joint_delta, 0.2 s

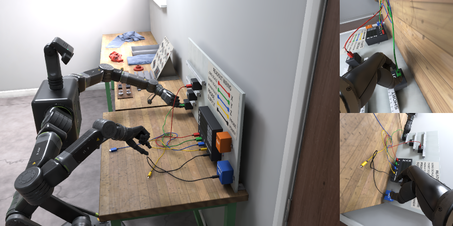R joints 139 103 -119 138 84 -54 -45, 380 -327 192, 67 -24 -71, 34 94 0, 19, tips 15 23 124, 15 71 125, 7 43 74, -10 40 66, -22 39 59. L joints 84 58 -102 72 -9 28 18, 653 333 62, 89 -4 -46, 4 100 0, 8, tips 16 -30 124, 15 -62 126, 7 -45 63, -10 -43 56, -22 -42 51. Torso joints 294. Base. Camera 305 -1442 908, 14 89 -44, 99 -17 -3

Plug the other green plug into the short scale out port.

R500500500500500500500501t500500500i500500500m500500500r500500500l500500499 L500503500504500498500501t500500500i500499500m500500500r500500500l500500500
